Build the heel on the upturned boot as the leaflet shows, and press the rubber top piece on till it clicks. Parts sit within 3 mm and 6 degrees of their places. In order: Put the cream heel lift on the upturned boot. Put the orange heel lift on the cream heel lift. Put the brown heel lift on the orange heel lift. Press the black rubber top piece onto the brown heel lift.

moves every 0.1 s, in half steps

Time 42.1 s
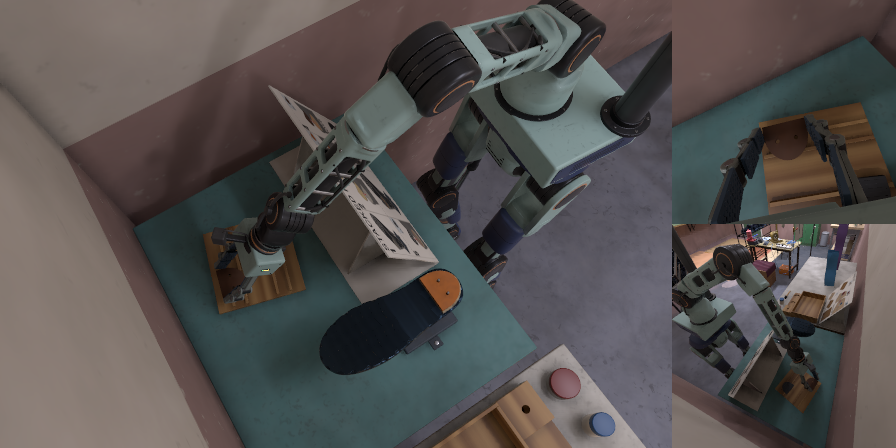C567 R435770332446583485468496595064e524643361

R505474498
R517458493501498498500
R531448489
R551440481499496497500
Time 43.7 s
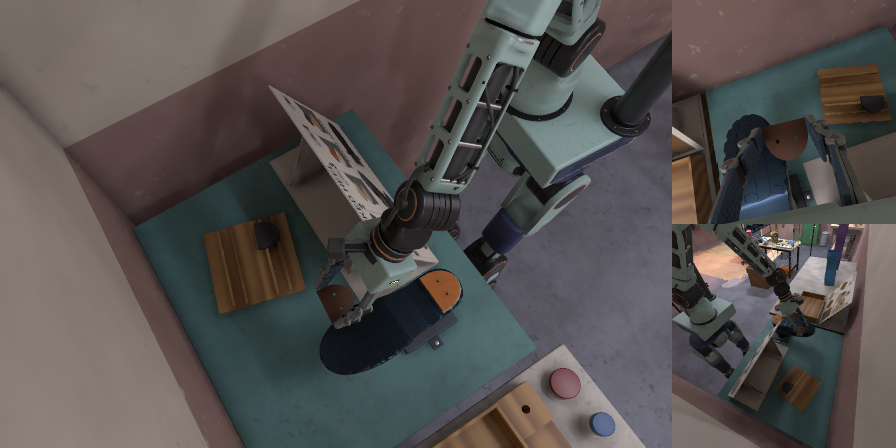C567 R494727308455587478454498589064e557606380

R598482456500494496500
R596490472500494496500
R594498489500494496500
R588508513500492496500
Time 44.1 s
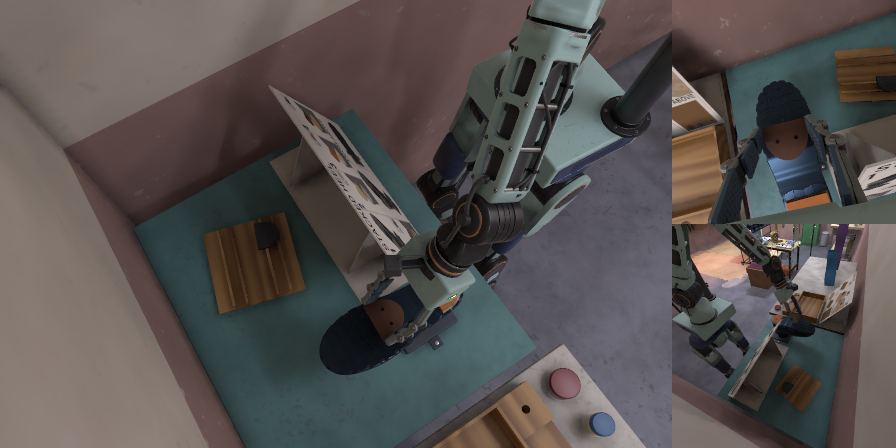C567 R512724302458588477451500587064e564603380

R580518533502492496500
R561524539502494496500
R542526536502496496500
R524524524502496496500
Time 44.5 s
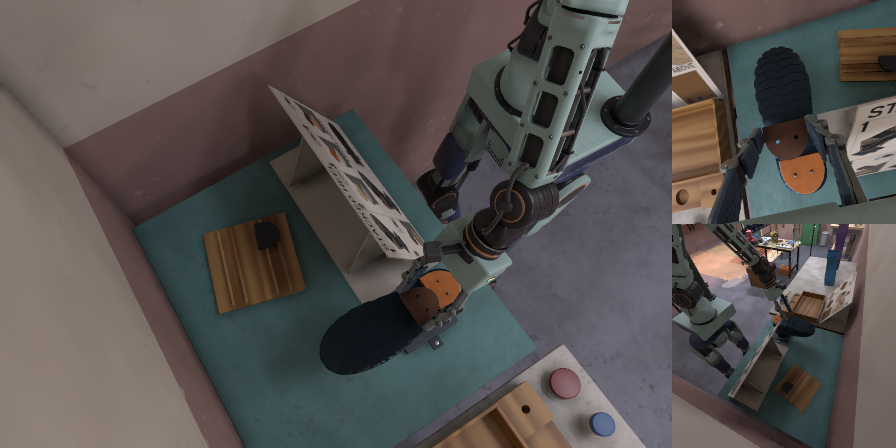C567 R528728309461589475447500585064e570601384

R511520513e508500493
R504512505
hold
hold
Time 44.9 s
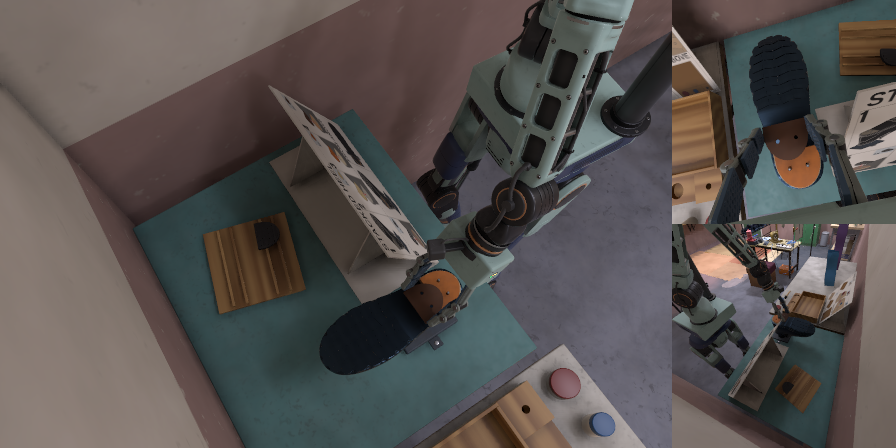C567 R530731311462589475446500584064e571601383

hold
R506500506499500502500
R516500513497500505500
R526500520497500510500
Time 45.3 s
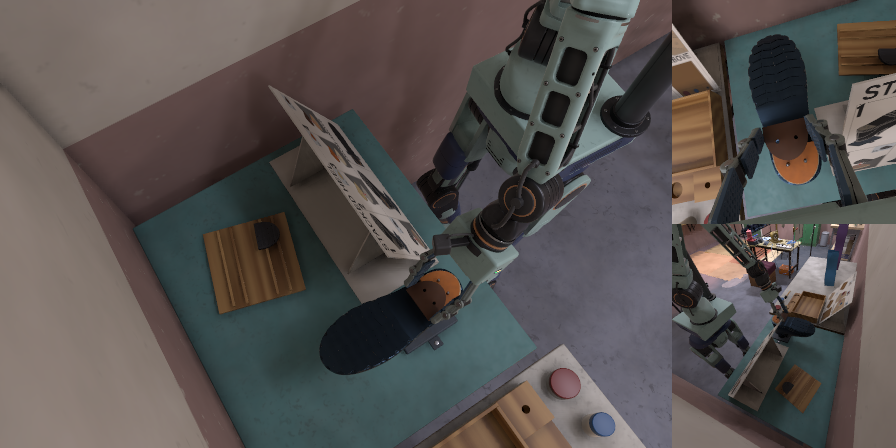C567 R532731313460588474446500584064e573600383

R531502523499502511500
R529502522499502511500
R527502521497500510500
R520502517498500508500
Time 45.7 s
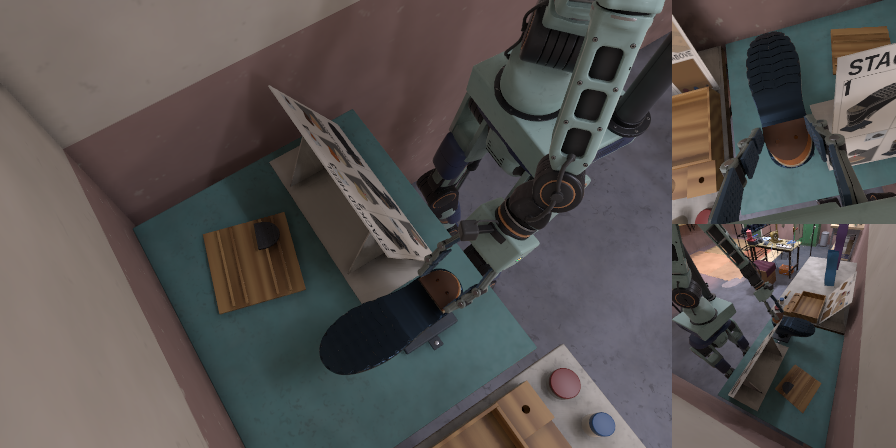C567 R538731317453584473446497584064e578599385

R512502511
hold
hold
hold
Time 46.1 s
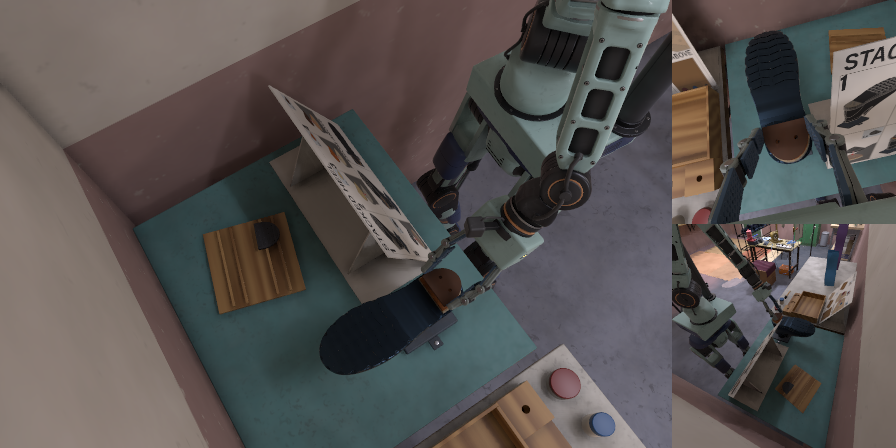C567 R539731318452583473446496584064e579599385

R502502501
R502506501
R502510501
R500512500
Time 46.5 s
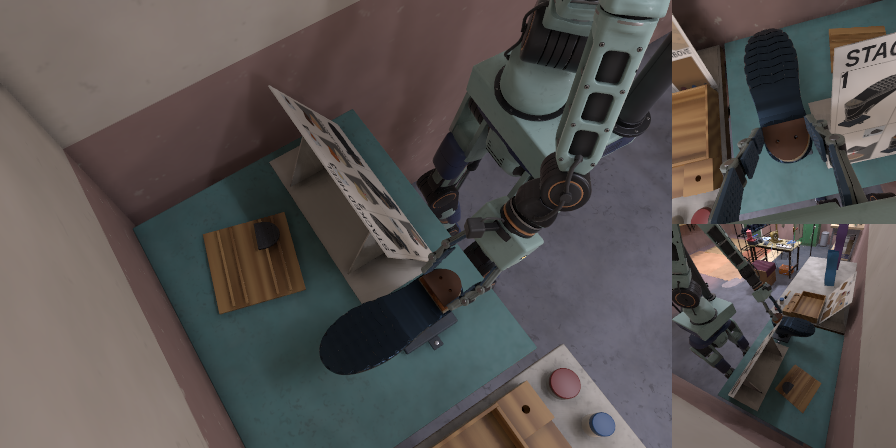C567 R539733318452583473447496584064e579599384

R500510500
R500510500
hold
R502508501500500500500
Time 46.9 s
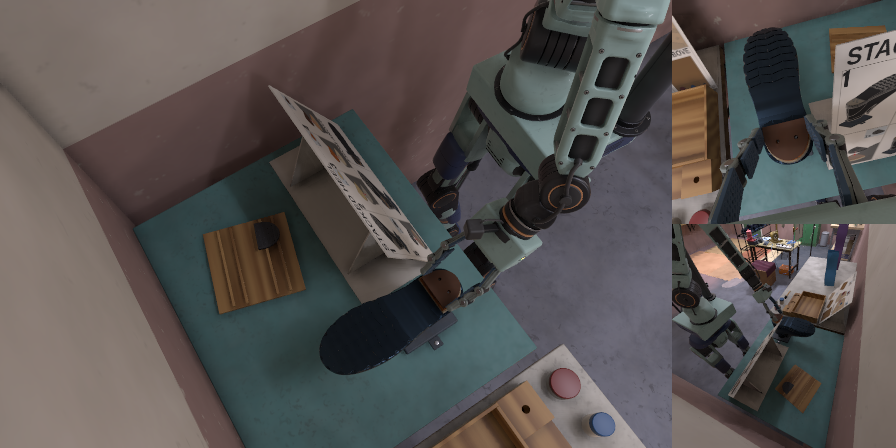C567 R539734318451583473447496584064e578600382

hold
hold
hold
R502500501500500500518
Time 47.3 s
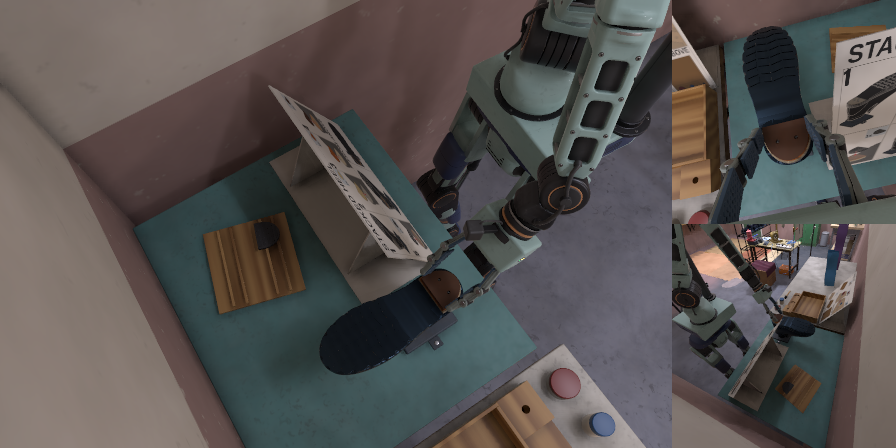C567 R539735318451583473447496584064e578600381

hold
hold
hold
hold
hold
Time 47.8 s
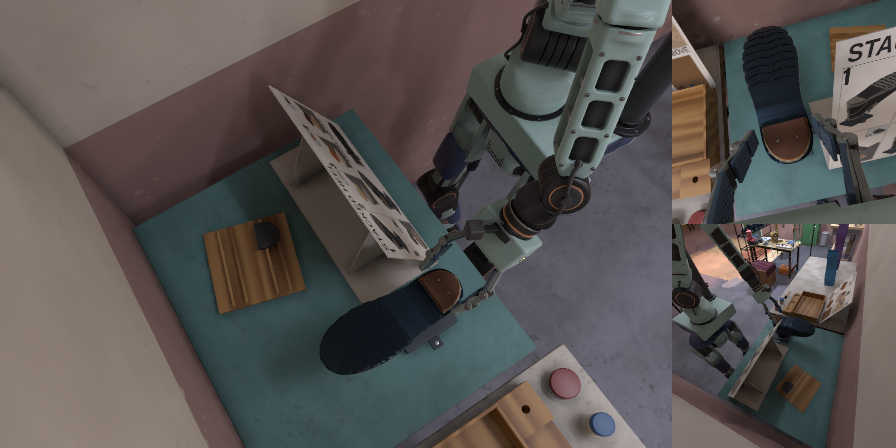C567 R539735318451583473447496584082e578600381

R498494499
R498482499
R493468492501500498500
R484456478502502496500
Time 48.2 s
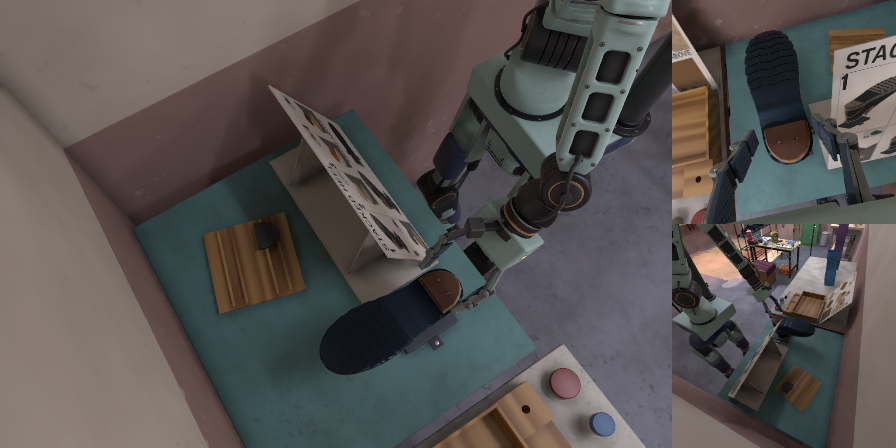C567 R539731318451583473446496584082e579599385

R468456463503504495500
R450464444503504495500
R433478438504506493500
R421490440503508490500
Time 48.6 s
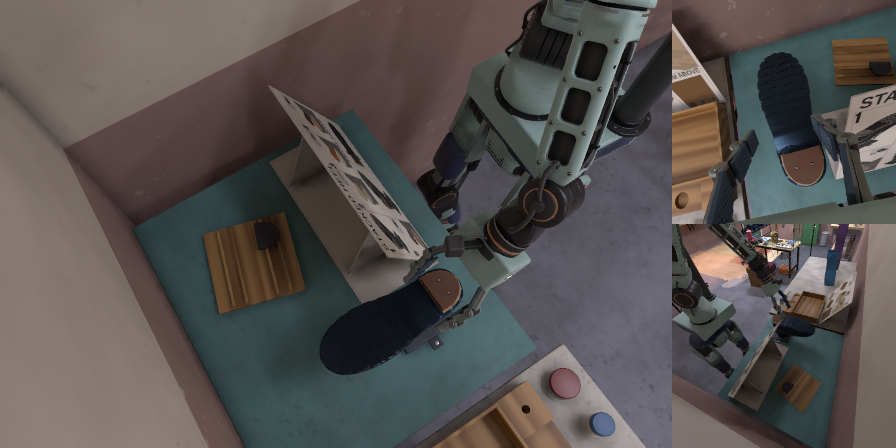C567 R529723307455586477450497586082e574600383

R414498457503508490500
R415502482503506490500
R413506511502508492503
R411512537502508492500
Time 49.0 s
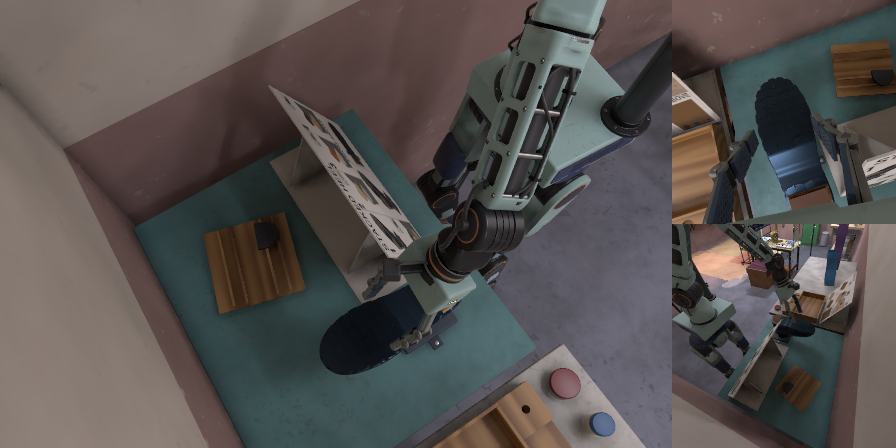C567 R513724301460590482454498589083e563604378

R411518553502508492500
R415522563501508494500
R417528567503508495500
R421536564503508495500
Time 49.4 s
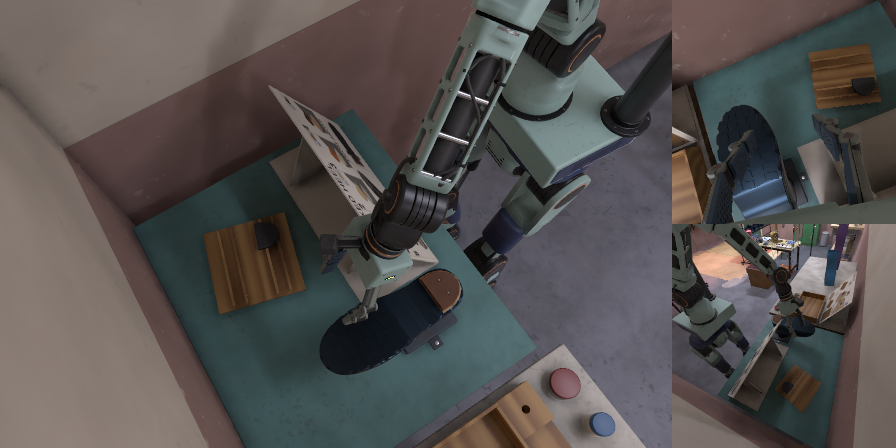C567 R494728313464592485459499591085e552607382

R422542563501508494500
R425546560501508494500
R427552561503508495500
R432558561503508495500
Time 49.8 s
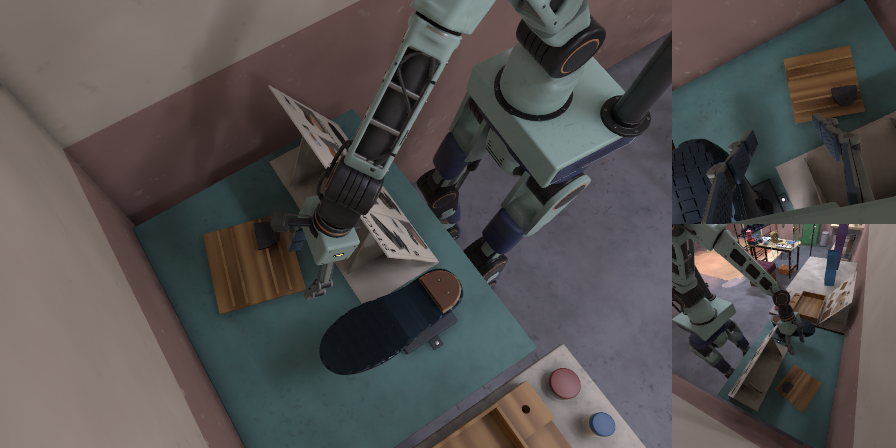C567 R477737327469594489465500594085e539613384

R437560564501508494500
R441562569500510496500
R449562570502510496500
R459564573501508498500
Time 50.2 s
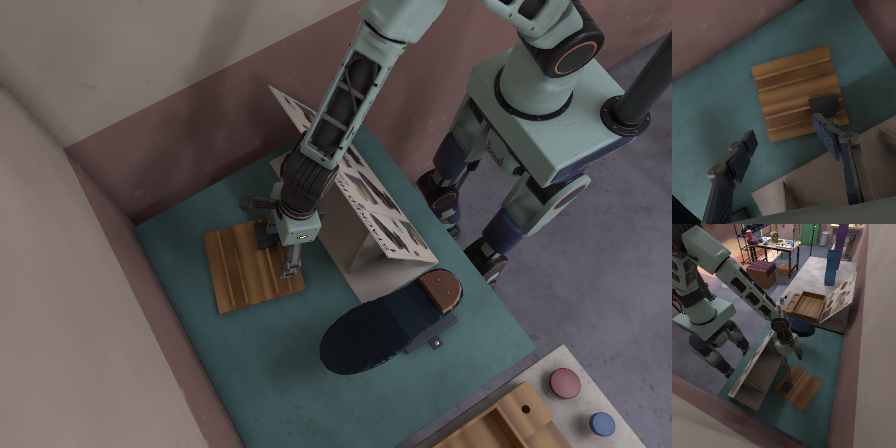C567 R462753343473596492472500596085e527621388

R464562572500508500500
R471556568500506500500
R478544554500504500500
R484534543
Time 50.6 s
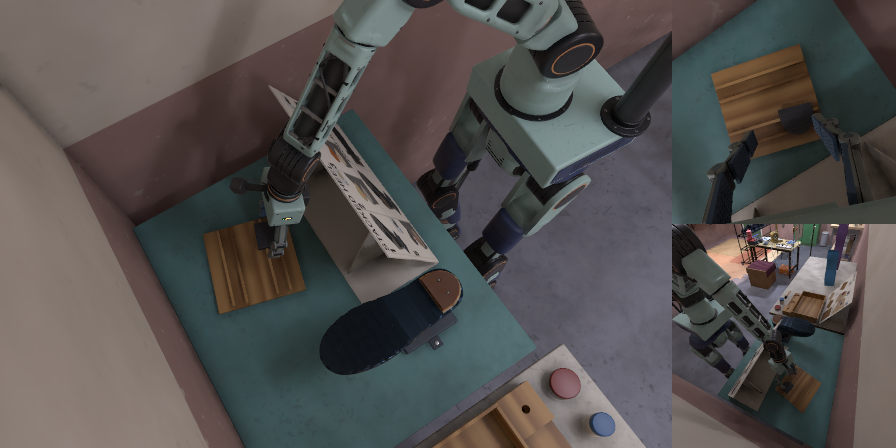C567 R456765357473596494477500597085e519628393

R488522527
R493514517
R496506507
hold
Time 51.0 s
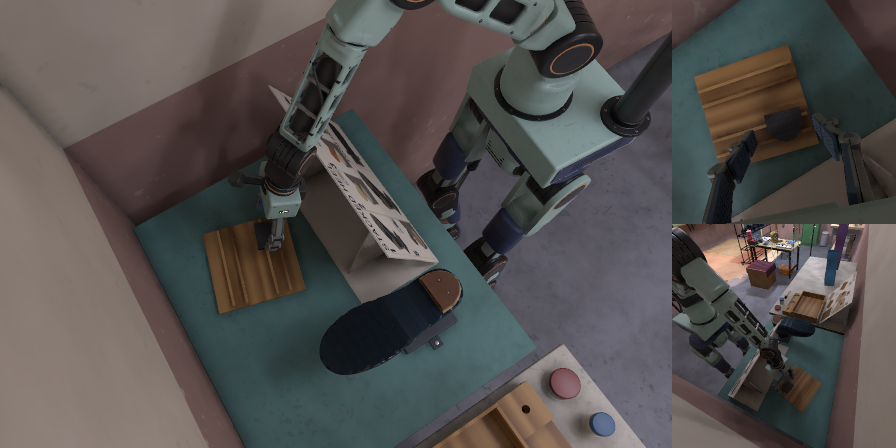C567 R454768361473596493477500597085e517630394

hold
hold
R496508498500500500497
R490516497
R488526498
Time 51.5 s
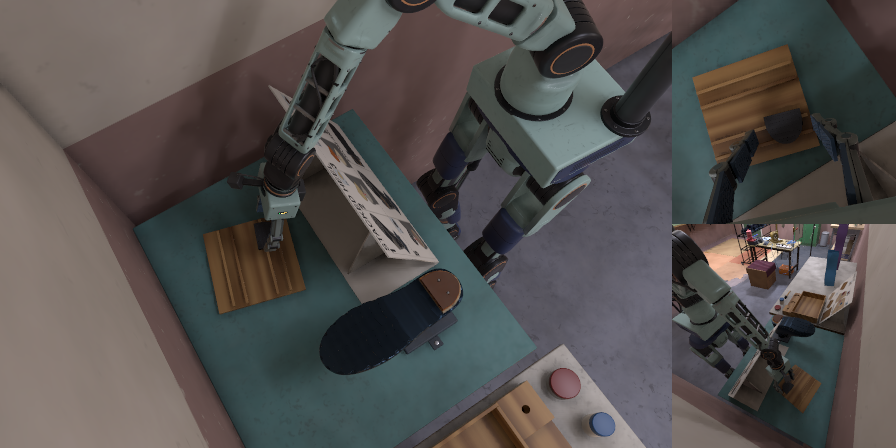C567 R453769361473596493477500597082e516631394

R489530499
R494524499500502500500
R498516499
R500508500500500500500
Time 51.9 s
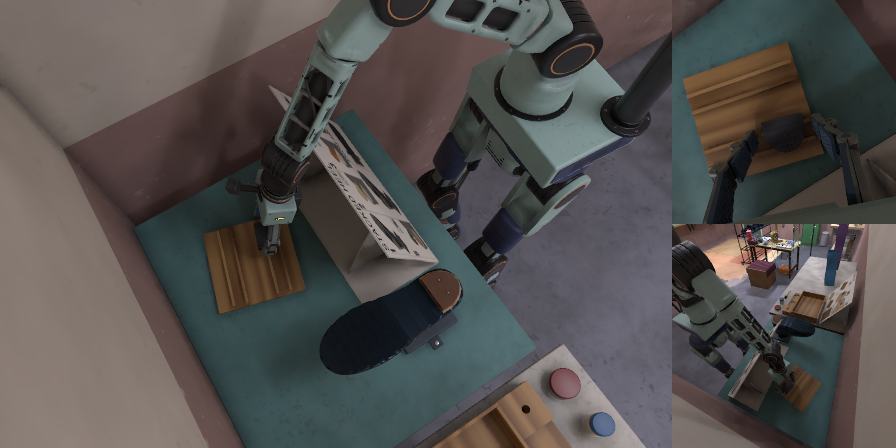C567 R451775361473596494478500597082e513636392

hold
hold
R500498500500500500460
R500500500500500500460
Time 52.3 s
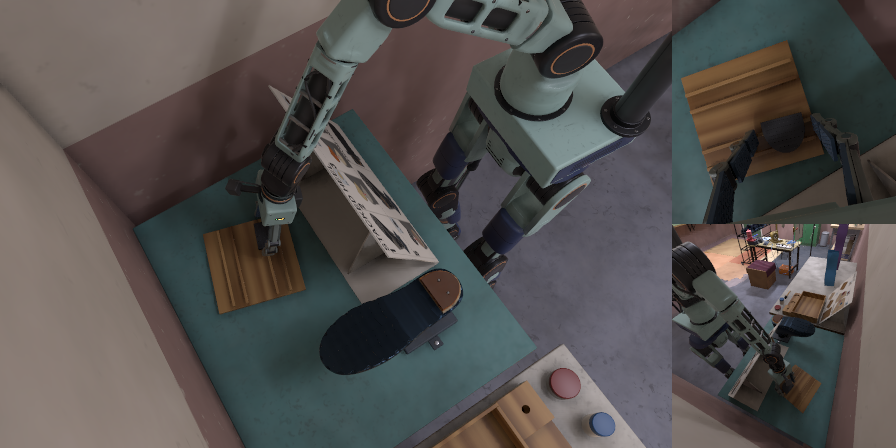C567 R451776361473596494477500597081e513636392

R500500500500500500460
R500500500500500500460
R500500500500500500460
R500500500500500500490
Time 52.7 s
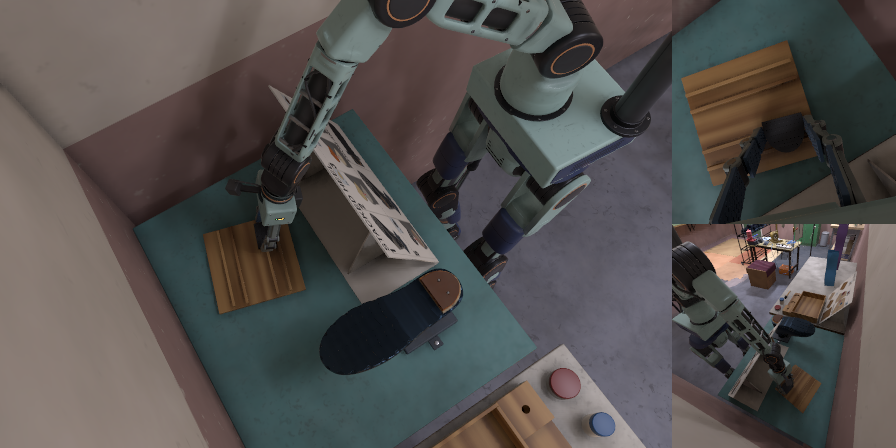C567 R451776361473596494477500597059e513636392

R500498500500500500490
R500494500500500500490
R500486500500500500490e508490497
R500480500
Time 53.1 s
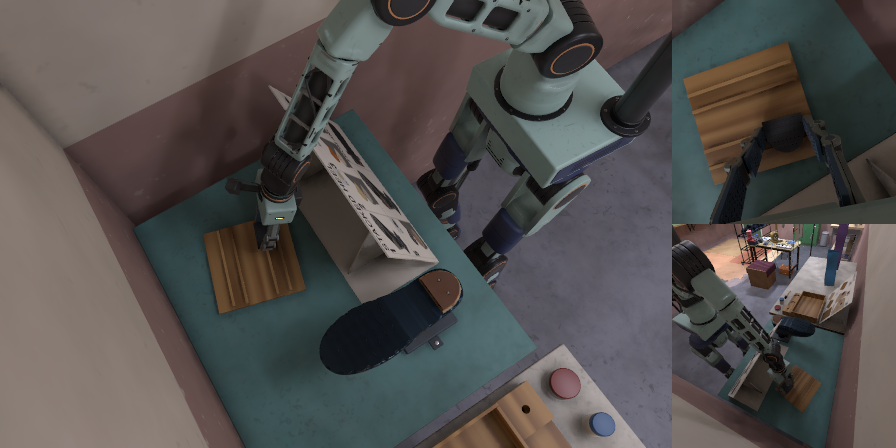C567 R451774361473596494477500597058e514635392

R500476500
R499478502
R500484500
R500492500
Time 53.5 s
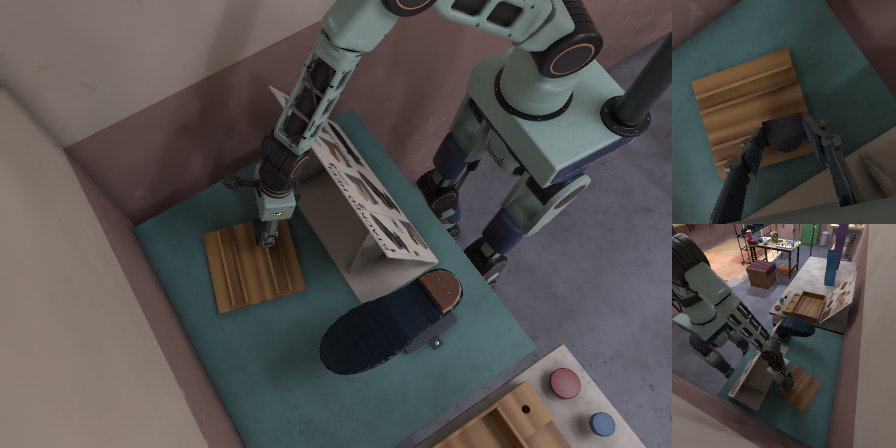C567 R451770361473596494477500597058e516632394

hold
hold
hold
R501488498
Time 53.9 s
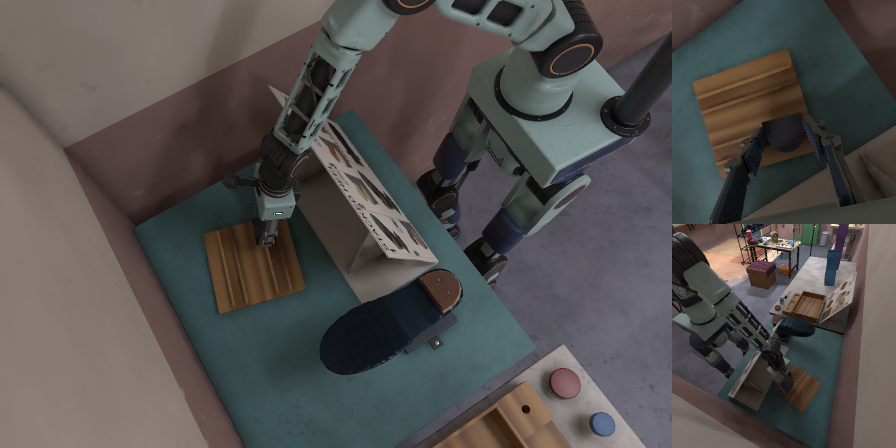C567 R451769361473596494477500597058e516632394

R503474495
R508460484500498500500
R517452473500496500500
R528444456500496500500
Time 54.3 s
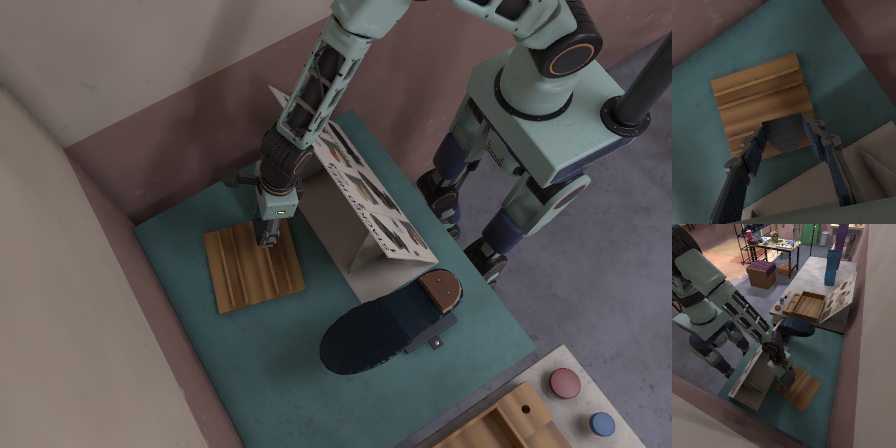C567 R453761358473596493476500597058e520627395

R539442439500494500500
R548446430501492498500
R553450426501492498500
R556452428500492500500
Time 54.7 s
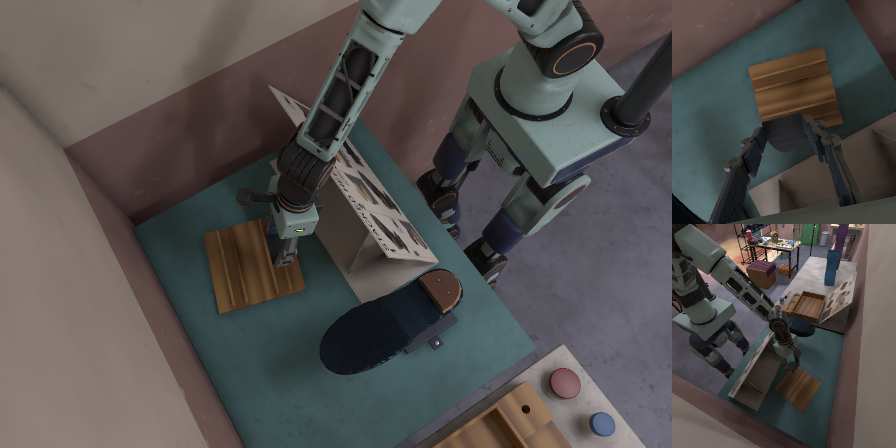C567 R464748341474596492470500595058e528619391

R561450431500492500500
R567450433500492500500
R569450437501492498500
R572454441501492498500
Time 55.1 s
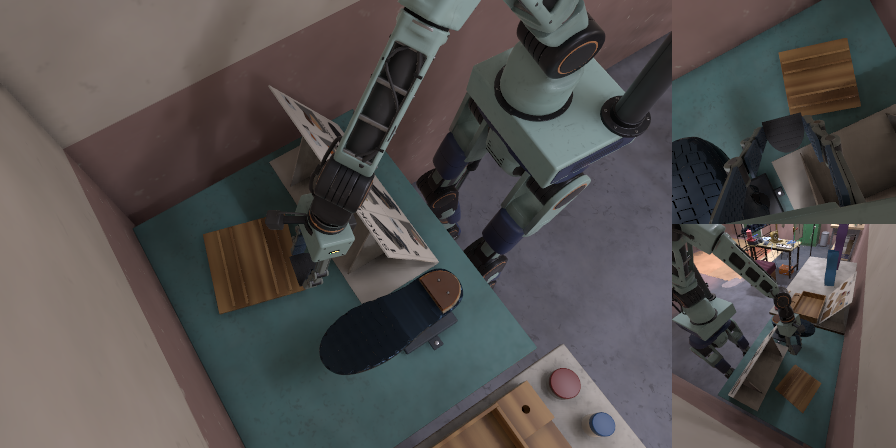C567 R479737327474596491464499593058e538613387

R573456439498492499500
R577458436498492499500
R577462436501492498500
R577470439501492498500
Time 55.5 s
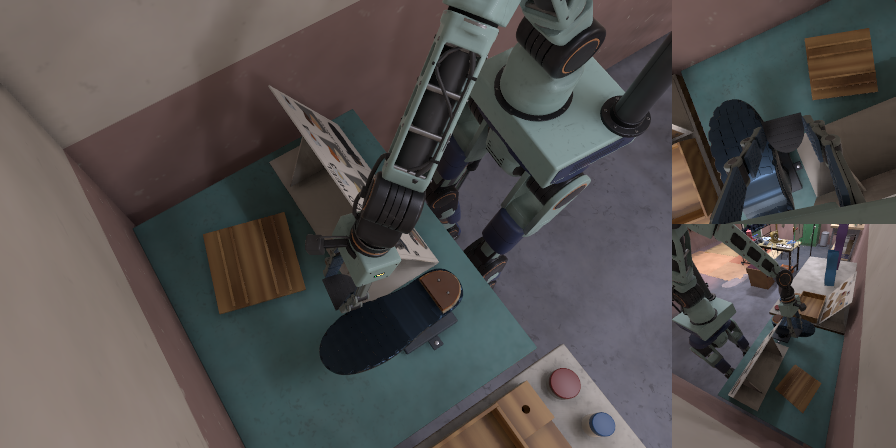C567 R496728314475596489459500591058e547609384

R580476438500492500500
R586480448500492500500
R593486461500492500500
R596494485498492499500
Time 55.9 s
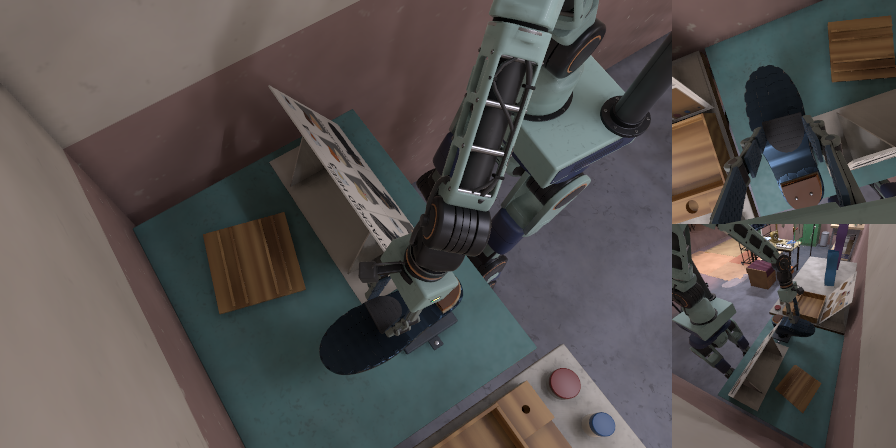C567 R515725304475596487453500589058e554606381

R596500510498494499500
R594504532501494498500
R589508545501494498500
R580512554501494498500
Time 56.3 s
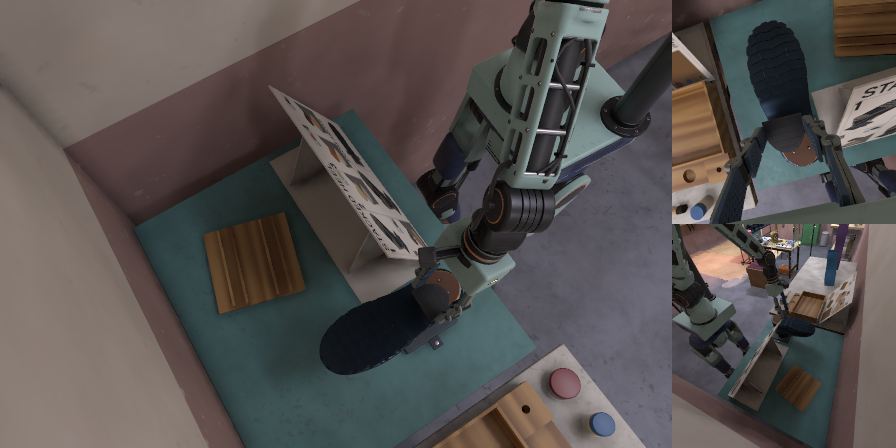C567 R535726312476596486450500586058e565601386

R572514556
R559516547501496498500
R544518537
R526518523
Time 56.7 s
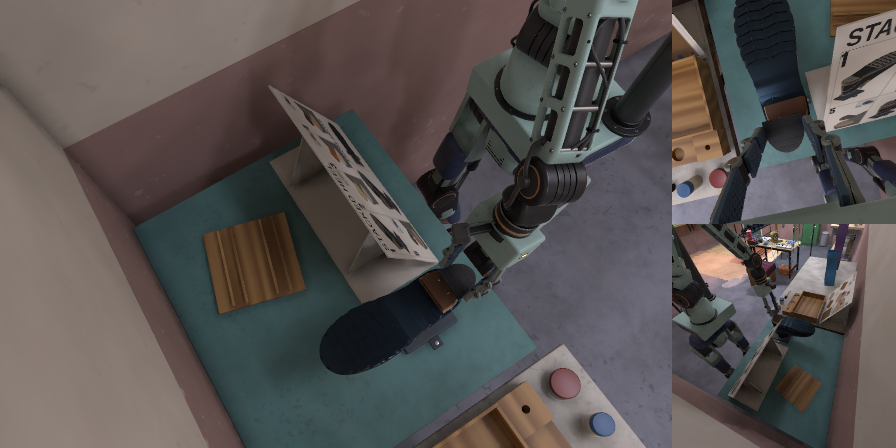C567 R547729321476596485448500585058e573598391

R513514514
R504508505
hold
hold
hold
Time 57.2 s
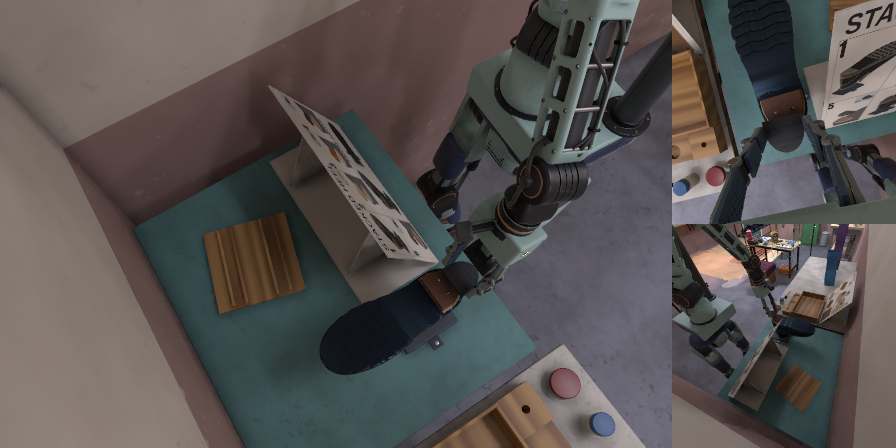C567 R548731322477596486448500585058e573598391

R488500496
R478500491500498500500
R468500488
R466500487500498500500
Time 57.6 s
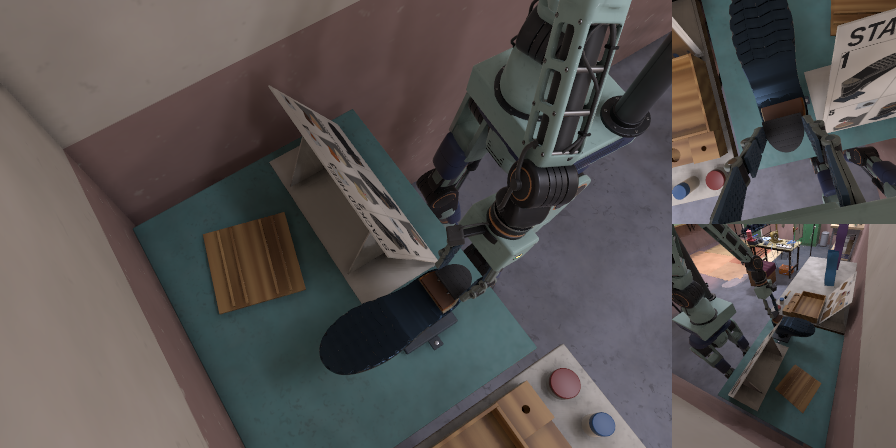C567 R545731321477596486447500585058e570599390

R473500488
R481500492
R490500497
hold
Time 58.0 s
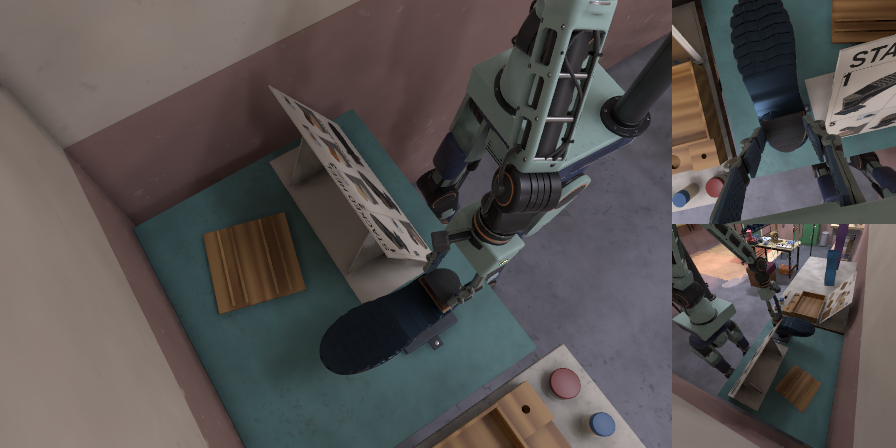C567 R539731319477596485447500584059e568600389

hold
hold
R500502500
R500506500
R501510498
